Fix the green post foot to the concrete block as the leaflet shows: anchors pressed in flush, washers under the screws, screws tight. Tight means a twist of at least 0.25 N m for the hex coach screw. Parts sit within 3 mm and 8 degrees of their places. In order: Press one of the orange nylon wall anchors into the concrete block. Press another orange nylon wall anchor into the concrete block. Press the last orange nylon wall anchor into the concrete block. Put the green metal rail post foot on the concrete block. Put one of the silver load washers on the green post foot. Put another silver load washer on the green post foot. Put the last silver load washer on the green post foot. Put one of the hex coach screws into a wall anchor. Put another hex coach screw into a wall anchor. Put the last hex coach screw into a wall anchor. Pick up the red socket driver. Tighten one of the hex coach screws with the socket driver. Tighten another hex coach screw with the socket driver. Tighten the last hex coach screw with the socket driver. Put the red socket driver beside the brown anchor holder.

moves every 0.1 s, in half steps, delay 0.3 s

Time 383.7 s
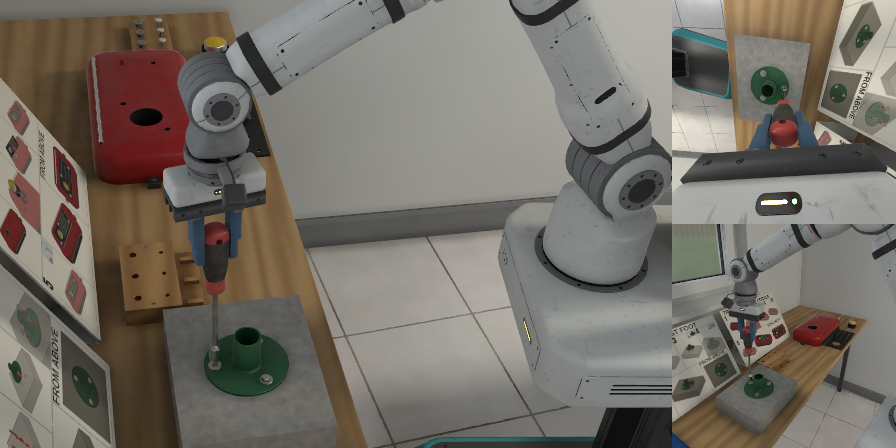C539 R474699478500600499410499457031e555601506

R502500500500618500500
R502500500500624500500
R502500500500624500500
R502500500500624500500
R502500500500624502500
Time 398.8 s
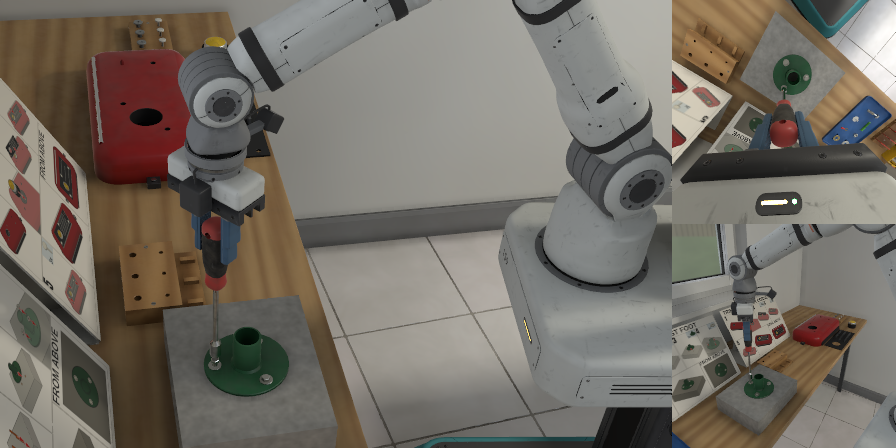C539 R474696478499600501587501451031e556601505

R502500500502374500500
R502498500500374500500
R500498500500374500500
R500498502500374500500
R500500502502374500500
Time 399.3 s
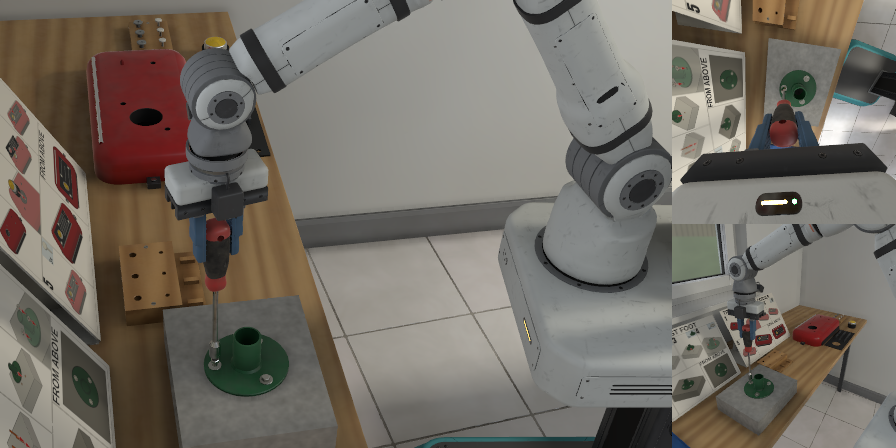C539 R474697478498600501584501555031e556600505

R500498500502374500500
R500498500502374500500
R500498500500374500500
R502500502500374500500
R502500500502374500500
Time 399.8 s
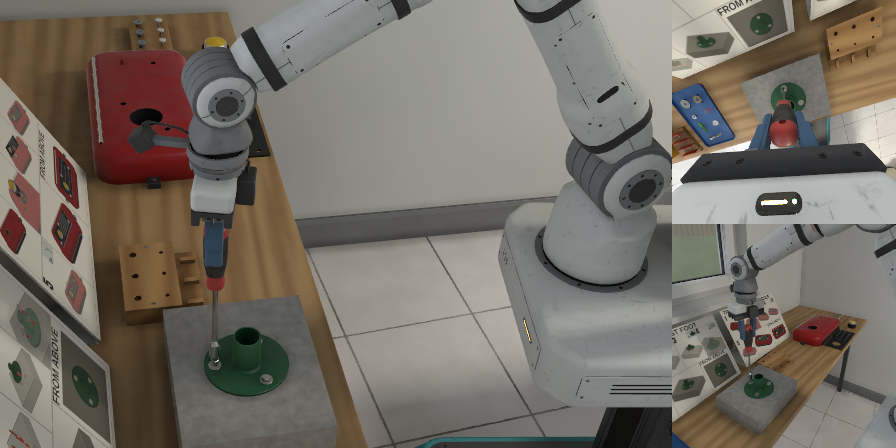C539 R474697478498600500489500599031e556600506

R500498500502374500500
R500498500502374500500
R500498500500374500500
R500500500500374500500
R500498500500376500500
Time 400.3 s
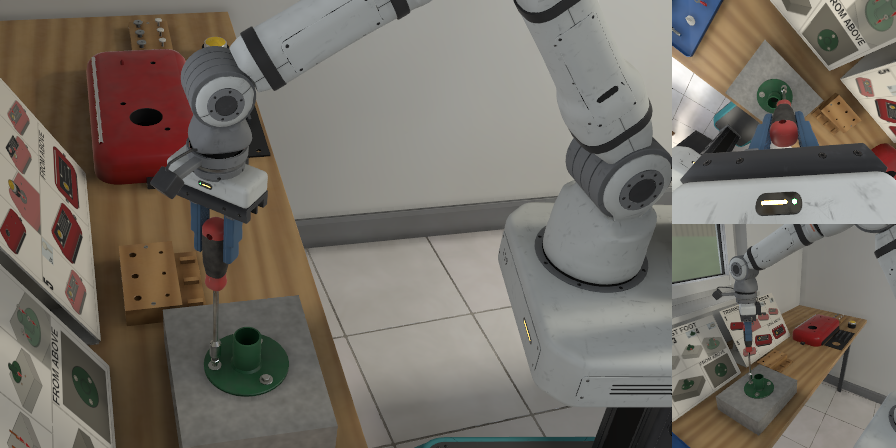C539 R474697478499600500407499536031e556600506

R500500500502376500500
R500500500502374502500
R500504500500382500500
R500512500500422500500
R500520500
